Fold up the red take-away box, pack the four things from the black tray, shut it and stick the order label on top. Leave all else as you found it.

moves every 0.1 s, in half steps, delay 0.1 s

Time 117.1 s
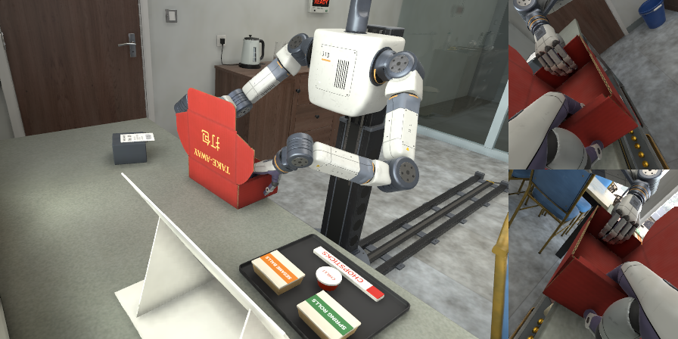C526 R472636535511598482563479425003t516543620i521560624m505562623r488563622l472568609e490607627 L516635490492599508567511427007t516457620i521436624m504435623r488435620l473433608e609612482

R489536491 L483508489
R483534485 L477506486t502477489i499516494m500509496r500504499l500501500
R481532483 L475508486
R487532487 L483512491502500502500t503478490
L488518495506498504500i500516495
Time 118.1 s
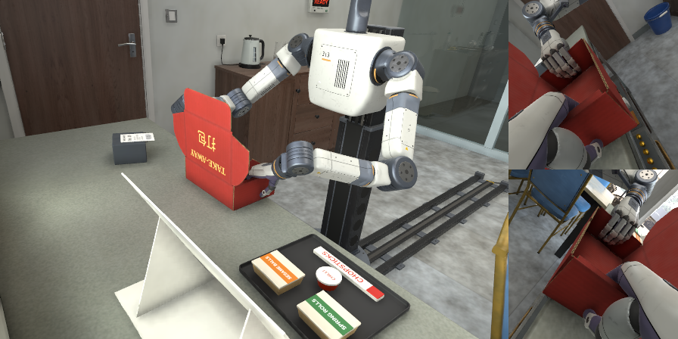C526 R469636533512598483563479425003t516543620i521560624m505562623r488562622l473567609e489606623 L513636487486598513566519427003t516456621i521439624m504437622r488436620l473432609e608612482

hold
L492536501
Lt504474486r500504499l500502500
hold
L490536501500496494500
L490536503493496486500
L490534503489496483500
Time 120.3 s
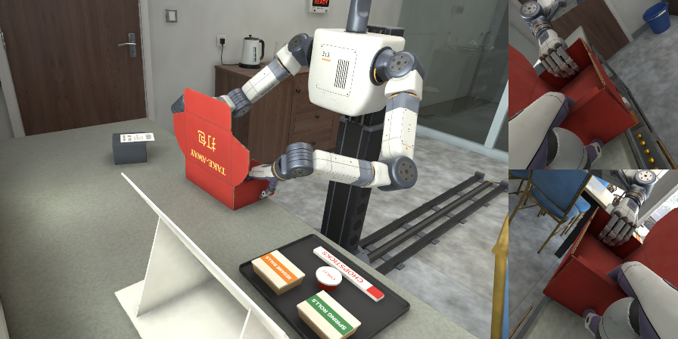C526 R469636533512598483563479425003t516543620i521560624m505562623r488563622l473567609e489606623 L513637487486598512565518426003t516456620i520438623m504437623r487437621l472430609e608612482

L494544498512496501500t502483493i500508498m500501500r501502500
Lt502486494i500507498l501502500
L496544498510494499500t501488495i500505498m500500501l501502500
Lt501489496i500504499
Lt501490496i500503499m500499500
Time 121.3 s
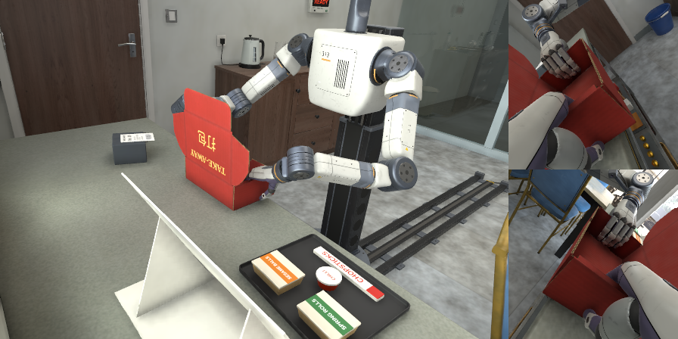C526 R469636533512598482563479425003t516543620i521560624m505562623r488563622l473567609e489606623 L513638487483598513564521426007t516459622i521439623m504436624r488438621l471426609e609613483

Lt501489496
L496534498503496488500t502479490i499508497m500503499r500502500
L496534500491496479500t504470484i499513495m500506498r500503499l501504500
L494532500491496479500r500502499
L494532500497496486500t504471484i500514494m500505498r500505499
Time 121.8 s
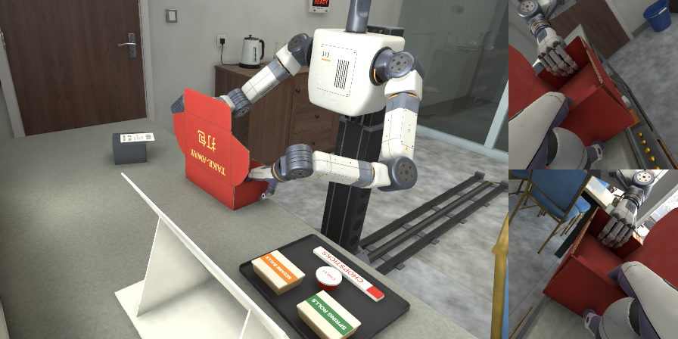C526 R469636533512598483563479425003t516543620i521560624m505562623r488563622l473567609e489606623 L513638487487599509566516426005t516458621i521439624m504437623r488438621l472427609e608612482

Li500515495r500504499l500502500
Ll500502500
Lr500505498
L496532500
Ll500502500
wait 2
L496534498516502499500
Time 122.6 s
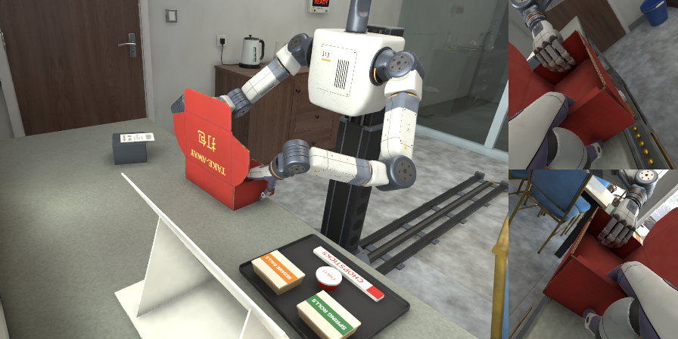C526 R469636533512598483563479425003t516543620i521560624m505562623r488563622l473567609e489606623 L513638487491599507567512427004t516457621i521439623m504438623r487438621l472431609e607612482

L496534496530502502500
L496534496526500502500
hold
L498534494512494495500l500502501
hold
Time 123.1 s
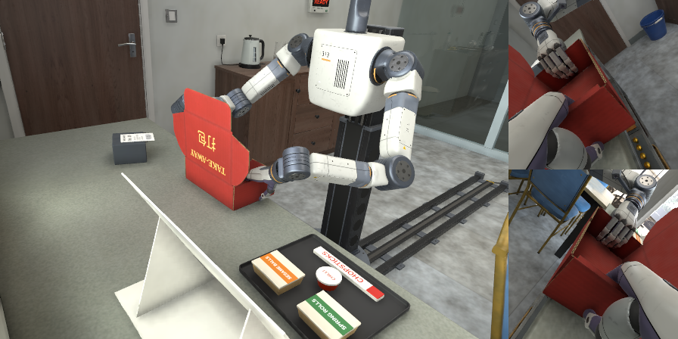C526 R469636533512598483563479425003t516543620i521560624m505562623r488563622l473567609e489606623 L513638487488598516564520425004t515459622i521441624m504440622r487440620l473429609e606612482

L496534496
Ll500503500
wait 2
L498528496510492497500t503476488i499509496m501501500r501502500l500502500
L498520496508492495500t502483493i499505498m500499501r500501500
L496514498504492494500t502487495i500503499m500498501r501500500
L496506498504494496500t501490497i500502500m500498501l500501500
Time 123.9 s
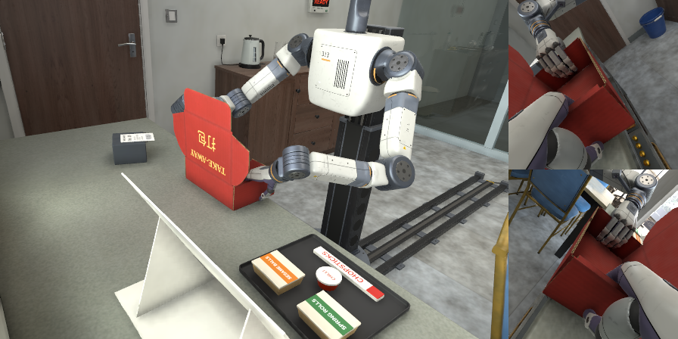C526 R469636533512598483563479425003t516543620i521560624m505562623r488563622l473567609e489606623 L513638487489598514564518425004t515459622i520440624m504439623r488439621l473428609e606612482

L496500498502494498500t501493498i500501500
L496494498500494498500t501494498m500498500r500501500
R496532496 L496488500496494498500t501495498i500501499m500498500
L496486500496496500500t502494498i500502499m500500501l499500500
L496492498498498500500t502494499m500500501
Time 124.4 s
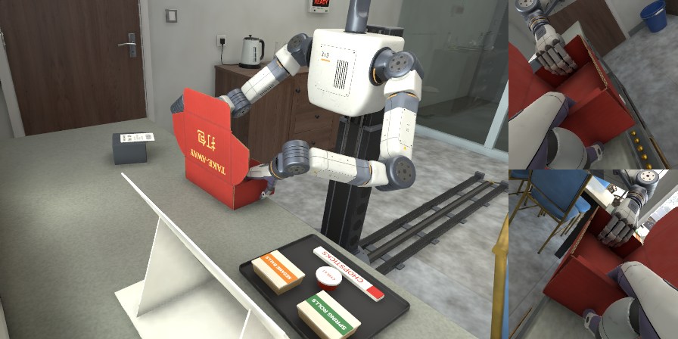C526 R469636533512598482563479425003t516543620i521560624m505562623r488563622l473567609e489606623 L513637487491599510567513427007t515460622i520439624m504436624r488438622l473428609e606611481

Li500501500
Lt502494499l501500500
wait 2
Lt501494498i500502500m500501500
hold
L492506495
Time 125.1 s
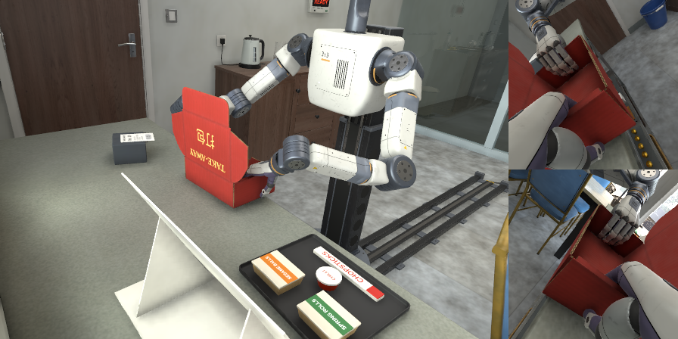C526 R469636533512598482563478425003t516543620i521560624m505562623r488563622l473566609e489606623 L513635487492599509567512427007t515460623i520438624m504436625r488438622l473427609e606611481

L492506493
Lt502493498l499500500
hold
L494504498
hold
Lt502489496i500504499m500502500l501501500
L496506496500500498500t503476489i500511496m500505498r500503499
L496508496t505465479i500517493m500508496r500505498l501502500
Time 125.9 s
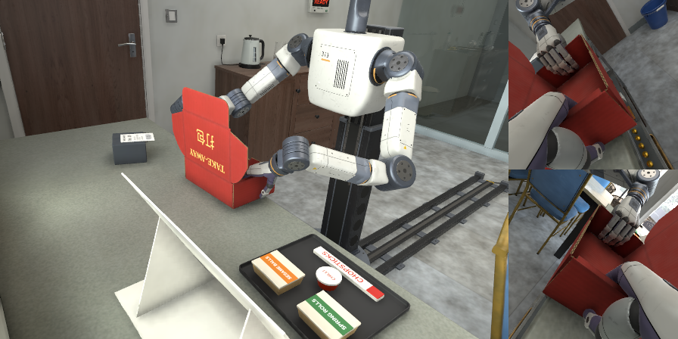C526 R469636533512598482563478425003t516543620i521560624m505562623r488563622l473566609e489606623 L513635487491599509567512427007t515460624i520439625m504437625r488438622l472427609e606611481

L496510496498500498500t506465479i499517493m500508496l500502500
L496512496i499518493r500506498
L498518496500498498500i499518492l500502500
L498524494500498498500i500519492
L499528492498498496500
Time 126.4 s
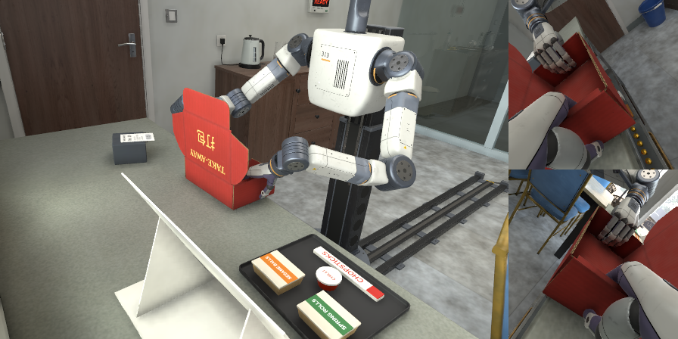C526 R469636533512598482563479425003t516543620i521560624m505562623r488563622l473567609e489606623 L513637486492599507567511426003t515457623i521439624m504438624r487438621l473429609e606611481

L501528492
L501530492
Lt505468481i498518493r501505498l500502500
hold
hold
hold
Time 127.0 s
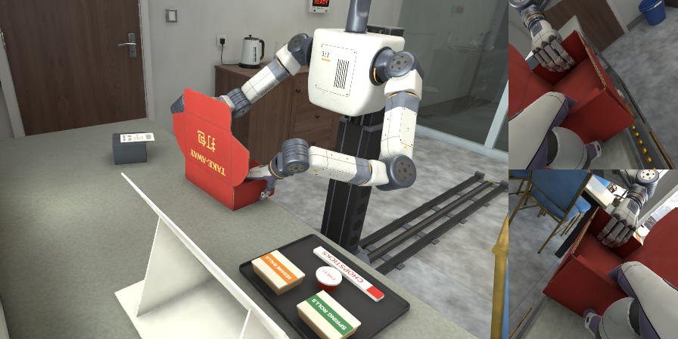C526 R469636533512598483563479425003t516543620i521560624m505562623r488563622l473567609e489606623 L513638486492599507567510426003t515456622i521439624m504438624r488437621l473432609e606611481

L496524496500498496500t503477488i500513495m501506498r500503499l500501500
L494518500t501493497i500504499m500502499r500501500l500501500
L492514501502498498500t500501500i500499500m500499500r500499500l500498500
L490510505t500503500i500496500m499496500r500496500l500496500
L490508503t500506500i500494500m500494500r500494500l500494500
Lt500524501i500478501m500483501r500483500l500482500
Lt501529500i500476500r500488500l500486500
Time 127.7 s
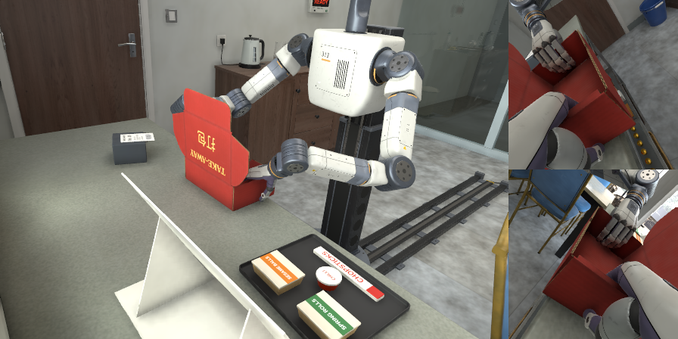C526 R469636533512598483563479425003t516543620i521560624m505562623r488563622l473567609e489606623 L513638487492599507567511427012t515462623i521436624m503434624r488434621l473428609e606611482

Lt501531500i500478500m500491501r500490500l500494500
L496502496t500526499i500490500m500497501r500497500
L496496496t500519499i500505501
L496490496i500509501
L496486498t500494501i500508500
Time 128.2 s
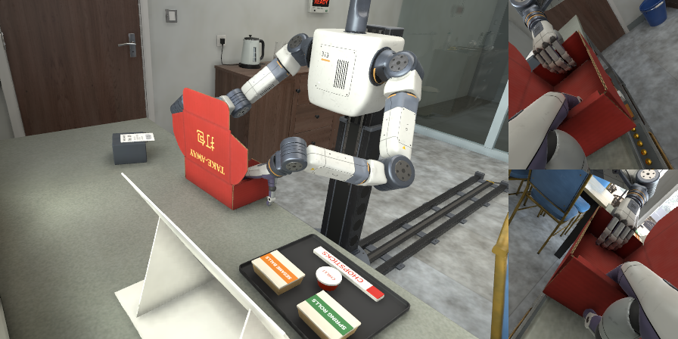C526 R469636533512598483563479425003t516543620i521560624m505562623r488563622l473567609e489606623 L512637487493599507567510427066t516497623i521412625m504420625r488420622l473418609e605611481

Lt499487502i500504500
Lt499486502
L496504496m501501499
Lm501502499
hold
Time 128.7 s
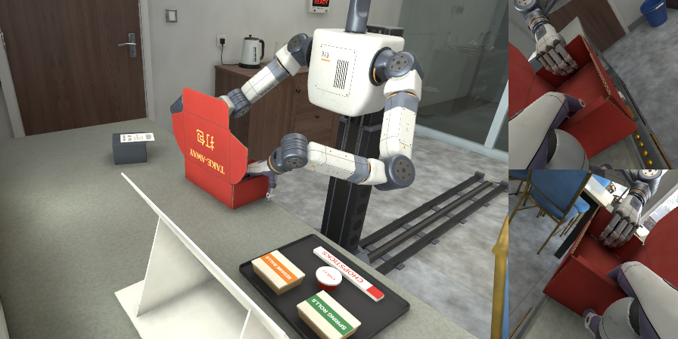C526 R469636533512598482563479425003t516543620i521560624m505562623r488563622l473567609e489606623 L512635488492599507568511427052t515487624i521420626m504420626r488420622l473418609e605610481

hold
hold
R496504498500500500500
Lm499502500
hold
Ri499480492r500495498
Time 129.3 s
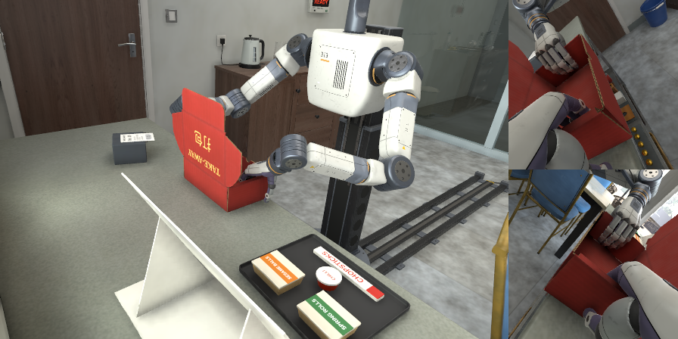C526 R469636532512598482564479426003t517544620i521562624m505562624r488562622l473566609e488606623 L512635487493599508568510427050t515486624i521421626m504421625r488420622l473418609e605610481

hold
hold
R500500500500500500500
hold
Lm501501500
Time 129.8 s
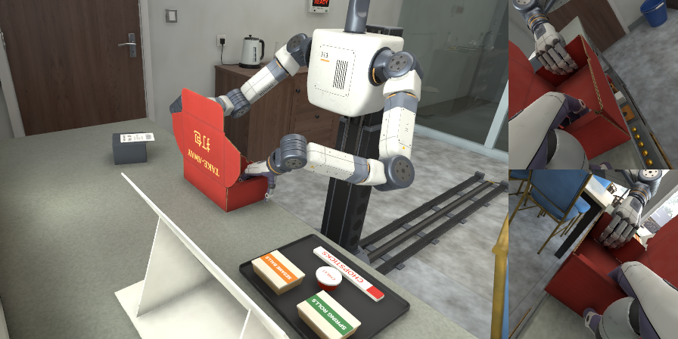C526 R469636533512598483563479426003t516544620i520562625m504562624r487562621l473565609e488606623 L512635487493599508568510427050t515486624i521421626m503421625r488420622l473418609e605610481

hold
Rt501515493i500488496m500496498r500497499 Lt500495500i500505500r500505500l500504500
Rt500503499i500498500m500499500r500499500 L500502500502502500500m500500501
Rt500498500i500502500m500502500r500502500l500502500 L500502498502502502500t500495500i500505500m499500500r500501500l500504500
R498502500 L498502498502502502500t500496500i500506500m500499500r500498500l500504500
Rl500502500 L498502498502500502500t500496500i500501500r500498500l500504500
L500502498504502502500t500496500l500504500
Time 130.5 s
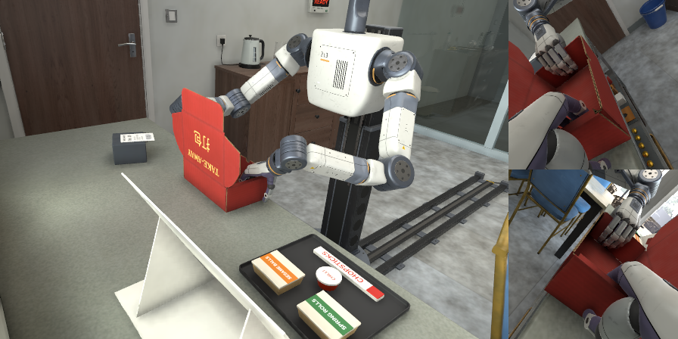C526 R469636533512598482563479426007t516542620i520564625m504564624r487564622l473567609e488606623 L512635487492599509567512426042t515481624i521425626m504421625r487422622l473423609e605610481

Lt500496500l500504500
L500502498502502502500t500496500l500504500
L498502498502500502500t500496500l500499500
L498502498502502502500t500496500
L500506498504502502500t500496500
